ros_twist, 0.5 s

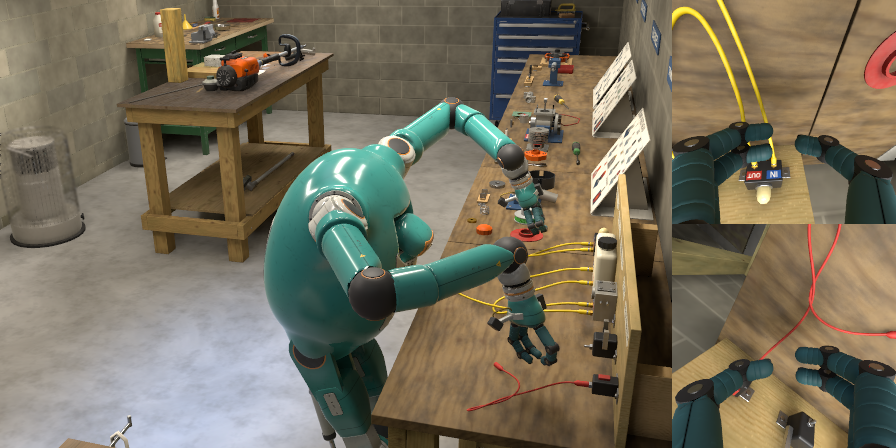R 489 -337 101, 33 -10 -94, -63 72 -29, 21, tips 0 -19 129, 12 19 131, -12 19 131. L 444 351 106, 41 11 -91, -3 99 10, 21, tips 0 19 130, 12 -18 131, -12 -19 130. Base. Camera 526 -1688 954, -30 87 -38, 95 31 -3

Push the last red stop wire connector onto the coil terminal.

right_twist: {linear: {x: -0.075, y: 0.080, z: -0.026}, angular: {x: -0.33, y: -0.02, z: 1.06}}
right_gripper: {position: 0.021}
right_thumb: {thumb_x: 0.000, thumb_y: 0.000, thumb_z: 0.000}
right_index: {index_x: 0.000, index_y: 0.000, index_z: 0.000}
right_middle: {middle_x: 0.000, middle_y: 0.000, middle_z: 0.000}
left_twist: {linear: {x: 0.000, y: 0.000, z: 0.000}, angular: {x: 0.00, y: 0.00, z: 0.00}}
left_gripper: {position: 0.021}
left_thumb: {thumb_x: 0.000, thumb_y: 0.000, thumb_z: 0.000}
left_index: {index_x: 0.000, index_y: 0.000, index_z: 0.000}
left_middle: {middle_x: 0.000, middle_y: 0.000, middle_z: 0.000}
cmd_vel: {linear: {x: 0.000, y: 0.000}, angular: {z: 0.000}}
